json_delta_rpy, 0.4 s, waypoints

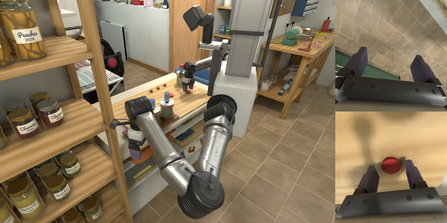R 325 -423 43, 0 0 -100, -43 -90 0, 59. L 299 449 223, 0 0 -100, 0 -100 0, 94. Base. Camera 27 944 756, 27 -79 -56, -95 -32 0

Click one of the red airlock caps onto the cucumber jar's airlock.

{"right": {"position": {"x": 0.0, "y": 0.4, "z": -16.9}, "rotation": {"roll": 0.0, "pitch": -0.1, "yaw": 0.0}, "grip": 0.56}, "left": {"position": {"x": 0.0, "y": 0.0, "z": 0.1}}}
